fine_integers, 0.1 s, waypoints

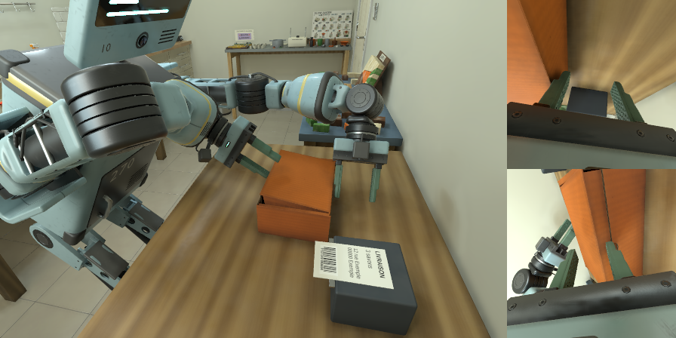R 507 -9 114, 85 -1 -53, -53 0 -85, 44. L 703 -17 64, -1 -55 -84, 100 -2 1, 63. Base. Camera 642 -556 438, -26 82 -51, 96 28 -5
50721,-888,11376,-16050,16179,-8935,4379,70325,-1667,6362,19121,18748,-5624,6309,0,0,0

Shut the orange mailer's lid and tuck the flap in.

51820,-1092,12376,-16158,16258,-8926,4379,70358,-1603,6383,19033,18827,-5593,6309,12,-7,1
